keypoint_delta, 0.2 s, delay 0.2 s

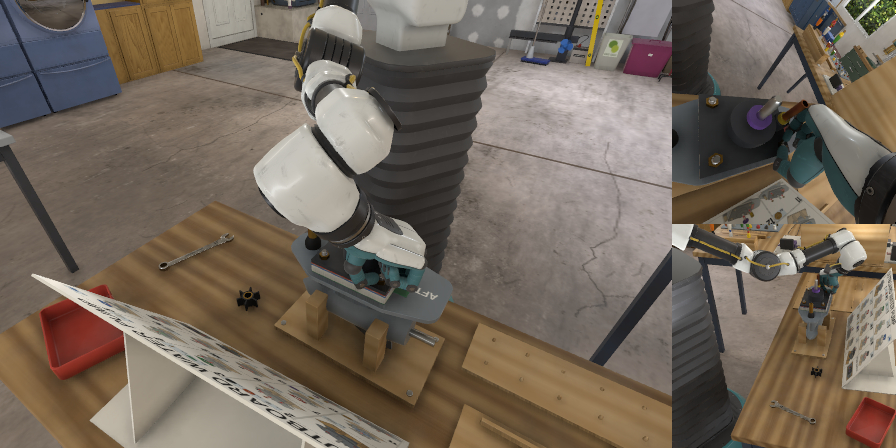R 66 370 349, 1 100 0, 95 -1 32, 1, tips 19 35 105, 18 59 108, 6 43 70, -10 40 62, -21 40 57. Base. Camera 562, 1 61 79, 100 -1 0

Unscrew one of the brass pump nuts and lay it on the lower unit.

R498500501491501512502501485t501497500i499504500m500500501r500500500l500500500 B500500500
